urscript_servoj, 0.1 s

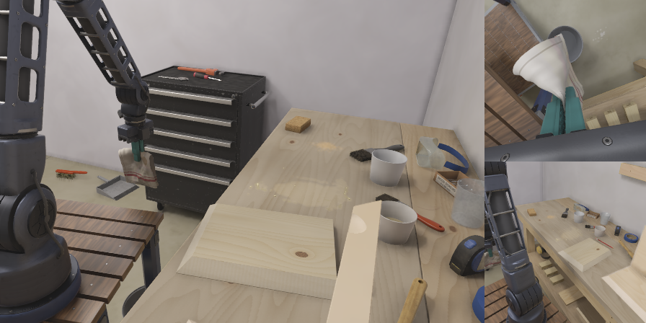R joints -91 15 -6 131 3 35 105, 176 417 952, 0 0 -100, 37 93 -1, 4. Camera 680 -585 1471, -13 89 -44, 99 17 4
servoj([-1.5864, 0.2582, -0.0993, 2.2840, 0.0507, 0.6062, 1.8291])
rq_move(246)

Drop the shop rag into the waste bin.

servoj([-1.5522, 0.3683, -0.0624, 2.3103, 0.0572, 0.4694, 1.7316])
rq_move(242)
